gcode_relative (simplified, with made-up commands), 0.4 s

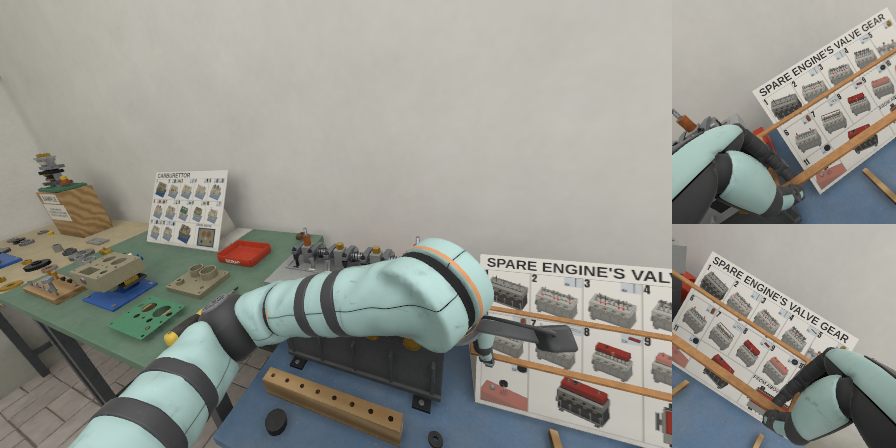R 518 -340 964, -1 30 -95, 100 1 0, 0, tips 13 31 103, 14 48 104, 5 38 53. L 514 -16 965, 0 -31 -95, -100 -2 0, 0, tips 13 -32 104, 14 -49 104, 5 -37 53. Base. Head 25 9. Camera 232 37 1276, 82 41 -40, 40 -91 -12

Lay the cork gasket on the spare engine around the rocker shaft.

T1 G91 G1 X11.0 Y52.5 Z47.2
T2 G91 G1 X11.5 Y52.8 Z46.4
